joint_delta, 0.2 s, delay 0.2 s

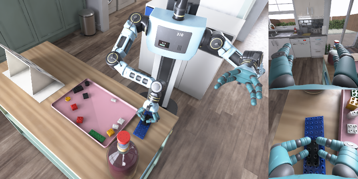R joints 57 16 -81 95 -155 88 -7, 521 -9 812, 55 -7 -83, -12 -99 1, 10, tips 19 -13 107, 19 13 107, -19 19 108, -19 -19 109. L joints 13 63 18 132 -121 49 -71, 528 292 1214, 95 -30 -7, -30 -95 -6, 112, tips 19 66 131, 19 -66 131, -19 -66 131, -19 66 131. Torso joints 653. Base. Camera 1054 50 1660, -65 -17 -74, -32 94 6

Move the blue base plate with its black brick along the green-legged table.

R522502469493520482521499t500501500i500499499m500494498r500506497 L500500499499500499499500 B500500500
